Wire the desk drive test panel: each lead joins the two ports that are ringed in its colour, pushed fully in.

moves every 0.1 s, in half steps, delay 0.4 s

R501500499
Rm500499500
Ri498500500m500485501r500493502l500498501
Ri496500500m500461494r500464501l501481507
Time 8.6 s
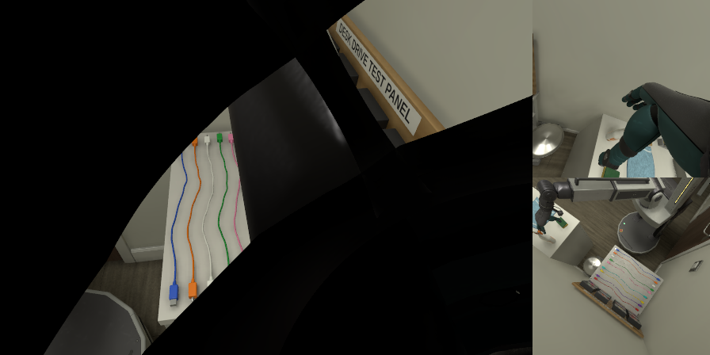C546 R525539246500600500599500488093t515490622i521603619m504605623r487605619l472601598e476499253

Ri495500500m501442477r501442485l504457503
Rm502448466r503438464l509439482
Rm502469470r504460461l509451468
Ri499500500r503483471
Rm501497493r501496487l503492483
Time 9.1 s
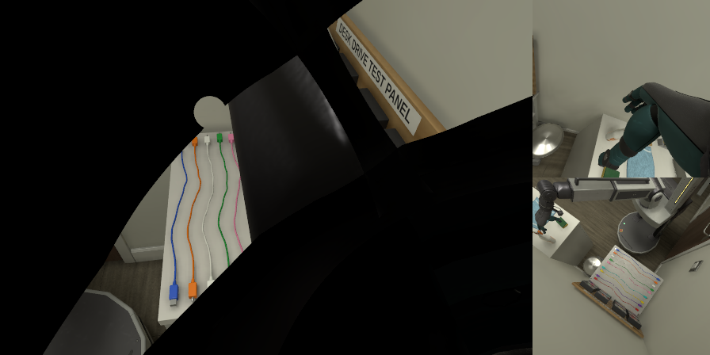C546 R525539246500600500599500488086t515490622i519603619m504579622r487584623l472591603e476499253

Rl502498494
Rr500499498 B498503500
Rr500499498l501500498 B494510500
Rl501500499 B488520500
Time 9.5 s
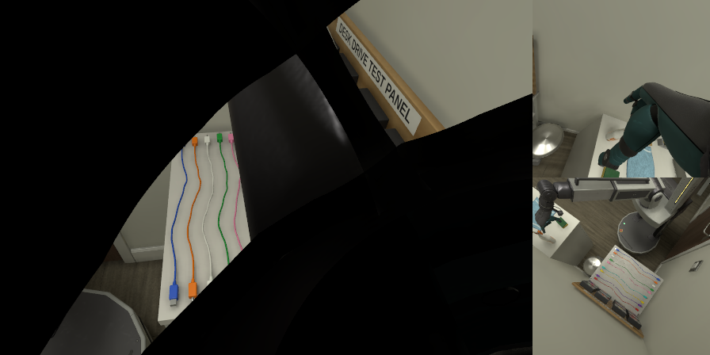C546 R525539246500600500599500488065t515490622i516603619m506537589r491532582l480534575e476499253

Rr500500499 B482529500
B478537500
B475543500
B473545500
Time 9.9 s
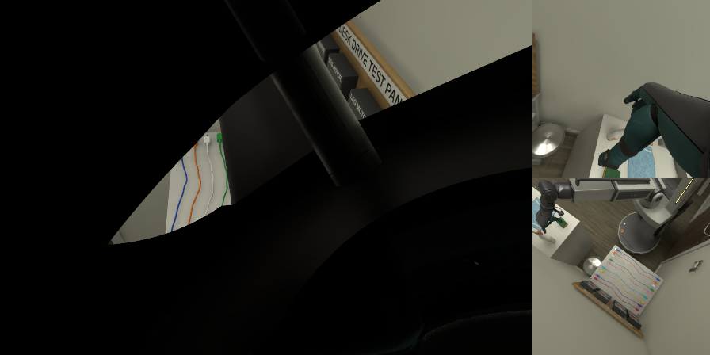C546 R525539248500600500599500488065t515490622i516603619m506537587r491531579l481532571e475499255

B472545501
B474543501
B477539500
B481531500
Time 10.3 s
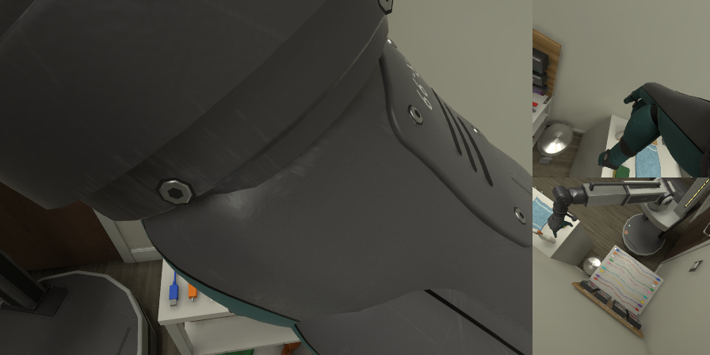C546 R517539266500600500599500488065t515490622i516603619m506537587r491531578l482532571e469499270

B486522500
B492513500
hold
hold
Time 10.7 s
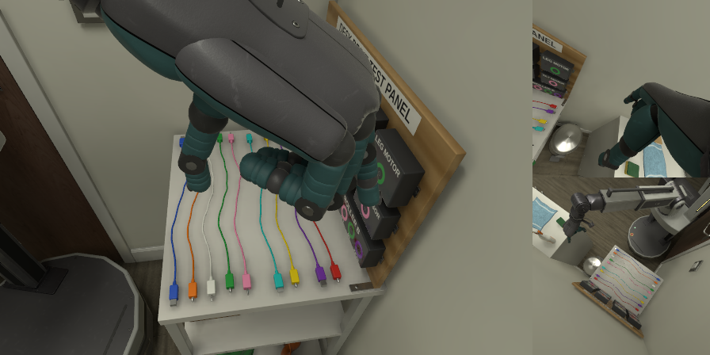C546 R509539283500600500599500488065t515490622i516603619m506537587r491531578l482532571e460499290

hold
hold
hold
hold
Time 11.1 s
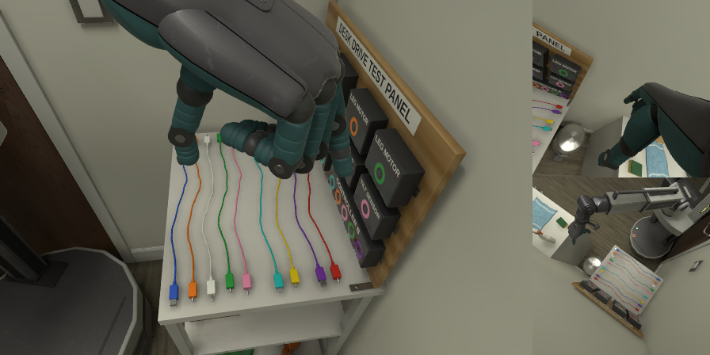C546 R506539290500600500599500488065t515490622i516603619m506537587r491531578l482532571e457500297

hold
R501518521503498500500t500502500i500499500
R499536547507498501500t500505500i500496501
R497552568510496501500t500509500i500493502
R497562576513496501500t500510500i499491503
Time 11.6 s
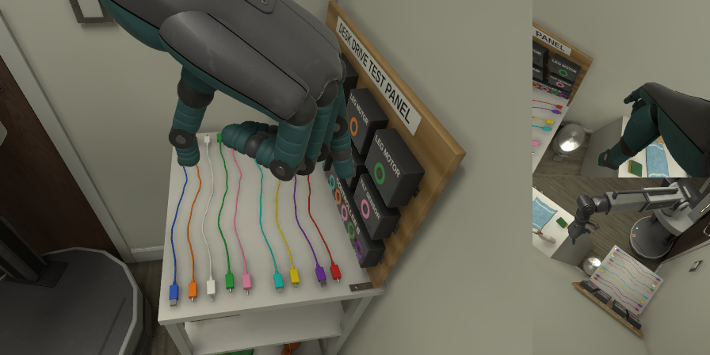C546 R506539290500600500599500488065t515490622i516603619m506537587r491531578l482532571e457499297

R497566582514496500500t500511500
R497566585514496500500t500511500i500494501
R497566585514494500500t500511500i500494501
R497568585513494501500t500509500i500492501
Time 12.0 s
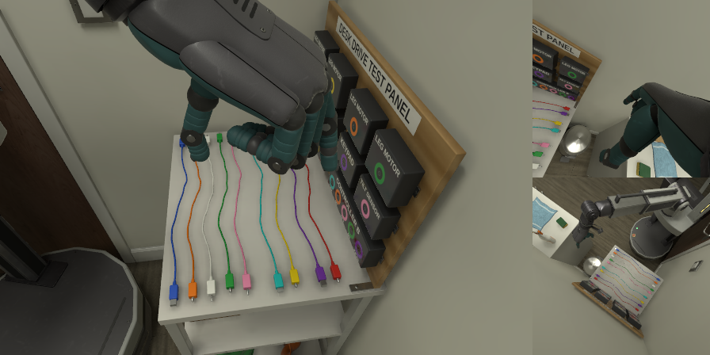C546 R506545298499600504599501490058t515495622i516600620m506537587r491531578l482532571e456505302

R497568585513496501500t500507500i500492501
R497568585516496501500t500505500i500491501
R497566585516496501500t500504500i500490501
R497566585514496500500t500504500i500489500
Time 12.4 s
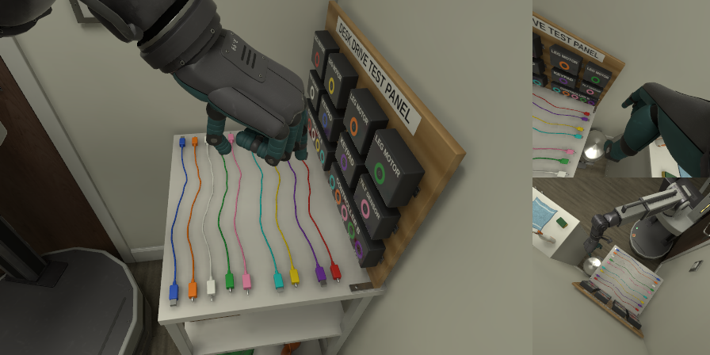C546 R505558315499599512600502492043t515506622i515592622m506537587r491531578l482532571e455518313

R497566585514494500500t500504500i500490500
R496568583514494500500t500506500i500494500
R496568583513496501500t500506500i500495500
R497566585513496501500t500507500
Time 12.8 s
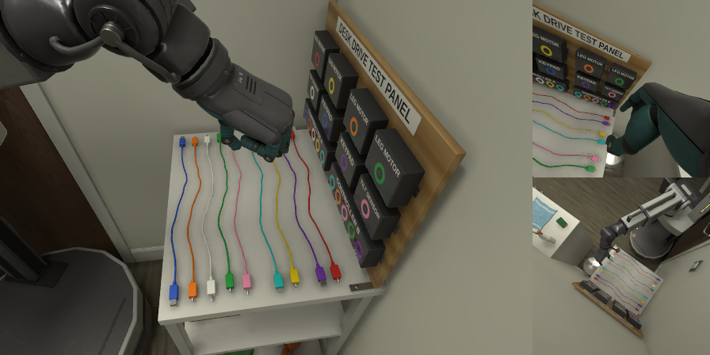C546 R504572333497598522600504496029t515515622i515582623m506537587r491531578l482532571e454531324

R497566585516496501500t500503499i500493499r500500499
R499566583516494501500t501515495i502482496m500498497r500499496l501499497
R497566582513494501500t500502500i500501500m499500500r500500499l501500500
R497566582513496501500t500505499i500498500m500500499l501500500
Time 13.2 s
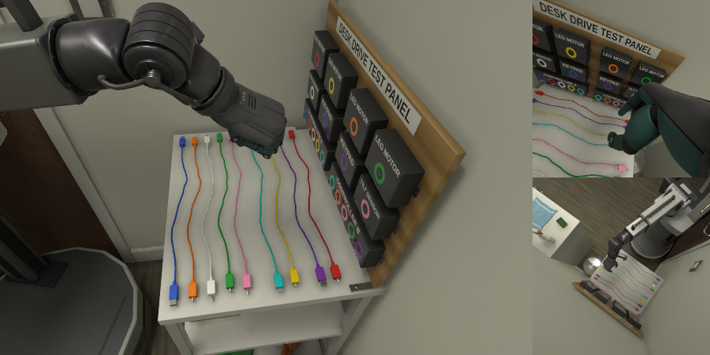C546 R503586352496595531600504500018t515521622i515571623m506537587r491531578l482532571e453544335

R497560576513496501500t501510497i501492498m500499497r500499497l501500498
R499550564511496500500t499497501i499505501m500500501r500500501l500501501
R500530537t499494502
R500510511503500500500t499491503
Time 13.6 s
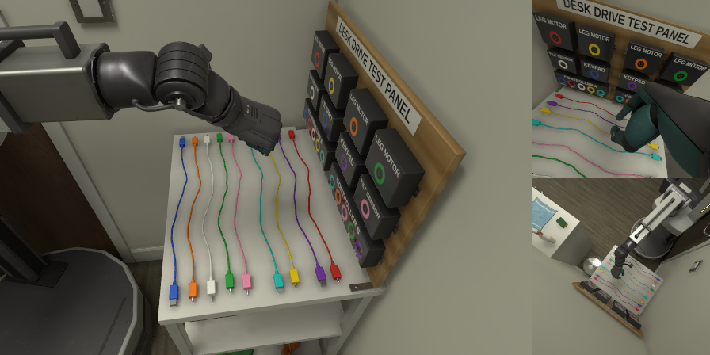C546 R502602373493591541600506505000t516532620i516558621m506536585r492531576l482532569e453557346

hold
hold
R500500497
hold
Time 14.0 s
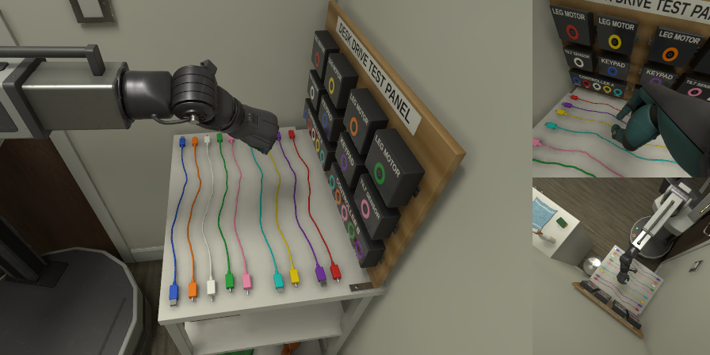C546 R502613386492588547600506508003t515531621i516564622m506536586r492531577l482532570e453568354

hold
R501500496
hold
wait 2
R499516518503498500500
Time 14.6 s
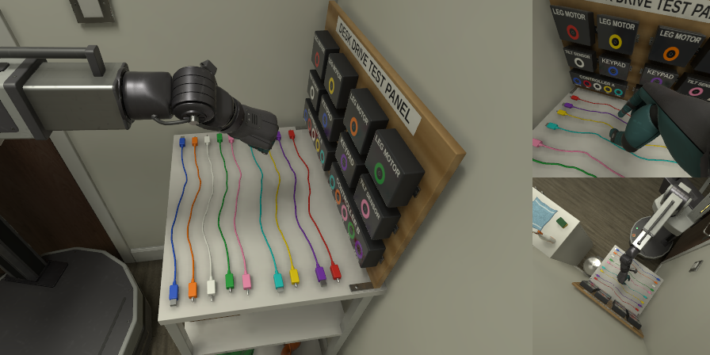C546 R501613387492588547600506507010t515527622i515568623m506536587r492531578l481533570e453568354

R496536541506498500500
R494552559510496501500
R493558566511496500500
R493562572511496500500
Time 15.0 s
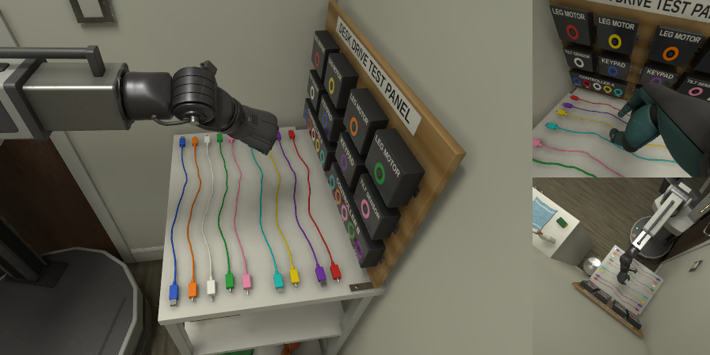C546 R501613387492588547600506507010t515527622i515568623m506536587r492531578l481533570e453568354

R490564575511496500500
R492564574511496503500
R492564574511496503500
R493562575511496500500
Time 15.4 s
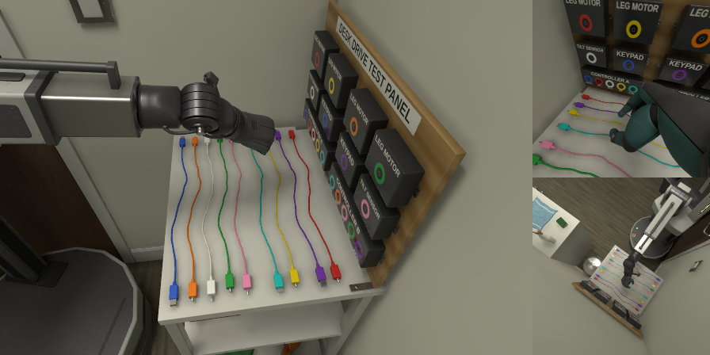C546 R500624400490584553599505510010t515527622i515568623m506536587r492531578l481533570e453577361

R493562572511496500500
R492556565510496501500
R493550558510496501500
R496540547
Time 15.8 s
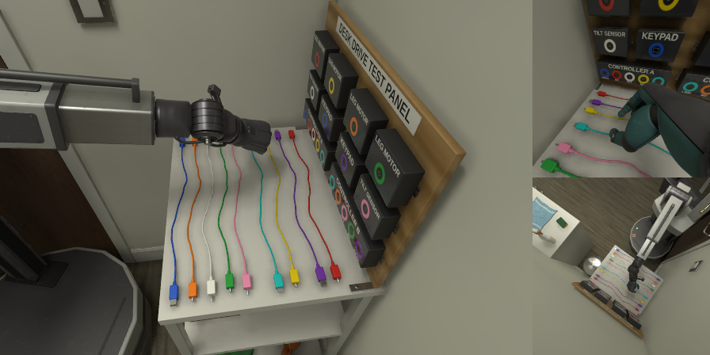C546 R498638416487580559599506514010t515527622i515568623m506536587r492531578l481533570e454590372

R496532535506498500500
R499516518
hold
hold
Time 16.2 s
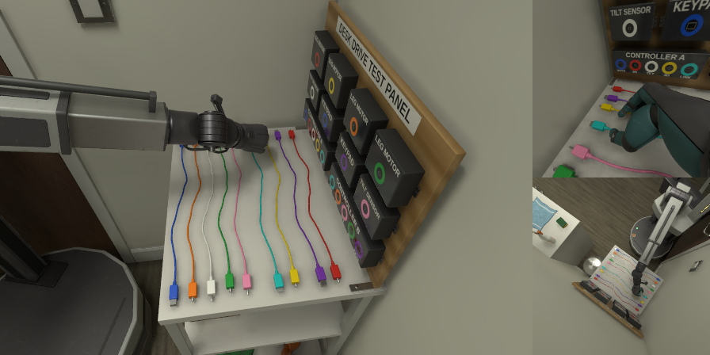C546 R496649430485575564598505517010t515527622i515568623m506536587r492531578l481533570e454603382

hold
hold
hold
hold
R501498499
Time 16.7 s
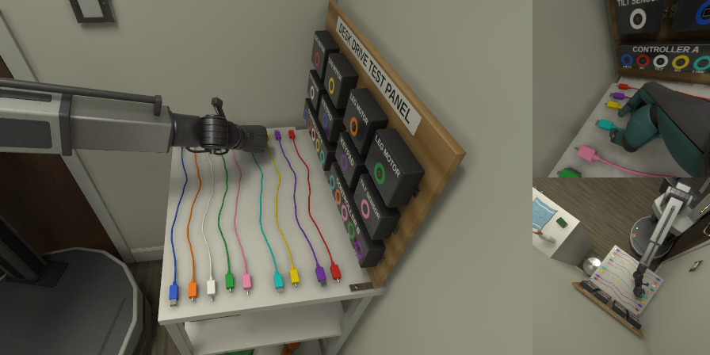C546 R496652434485574565598505518010t515527622i515568623m506536587r492531578l481533570e454607385

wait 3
R499506513
R496512524
R496518527
R497522523501500501500
R499522516
R500518506
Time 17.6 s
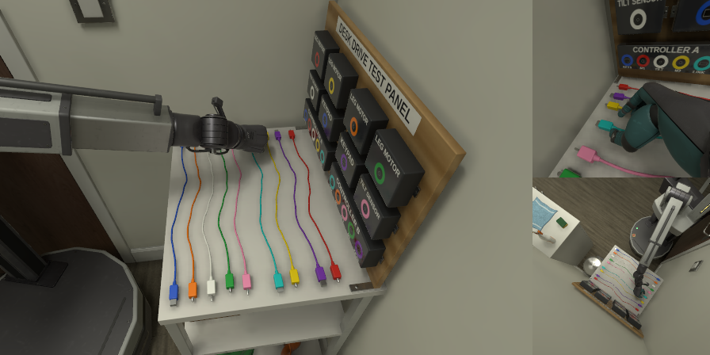C546 R495652435485574565598505518010t515527622i515568623m506536587r492531578l481533570e454608386

R500510500
hold
hold
Rt500502500i500497500
